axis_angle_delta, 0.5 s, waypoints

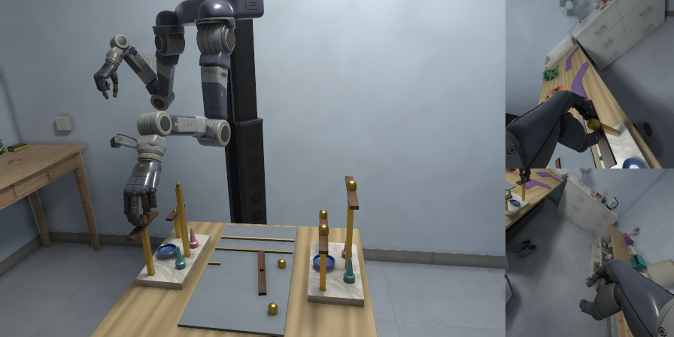R 331 -328 400, -1 -1 -100, 86 50 -1, 15, tips 15 26 124, 15 68 125, 6 43 74, -10 41 66, -21 39 59. L 466 476 195, 0 -1 -100, -67 -74 1, 28, tips 15 -25 124, 24 -68 125, 6 -69 126, -10 -39 65, -22 -40 59. Base. Camera 652 1322 605, -49 -80 -34, -84 54 -5

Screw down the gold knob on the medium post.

right position: 0.0 0.0 0.0; rotation: 0.83 0.56 -0.03 0.1; gripper: 1.5; thumb: 0.0 0.0 0.0; index: 0.0 0.0 0.0; middle: 0.0 0.0 0.0; ring: 0.0 0.0 0.0; little: 0.0 0.0 -0.1
left position: 0.1 0.1 0.0; rotation: 0.01 0.00 1.00 58.2; gripper: 2.8; thumb: 0.0 0.0 0.0; index: 0.0 0.0 0.0; middle: 0.0 0.0 0.0; ring: 0.0 0.0 0.0; little: 0.1 0.1 0.1
base: 0.0 0.0 0.0
